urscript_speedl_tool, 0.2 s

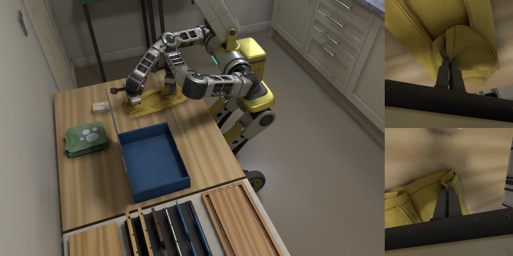R -320 1027 1192, -27 87 42, -39 -50 78, 3. L -113 1015 1244, 0 100 0, 23 0 97, 4. Base. Camera 1052, -2 71 70, 100 2 0

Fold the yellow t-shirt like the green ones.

speedl(in_tool([0.000, -0.005, -0.002, 0.00, 0.00, 0.00]), a=5) # right
rq_move(243) # right
speedl(in_tool([-0.034, 0.004, -0.005, 0.00, 0.00, -0.22]), a=5) # left
rq_move(241) # left
set_base([0.000, 0.000, 0.00])
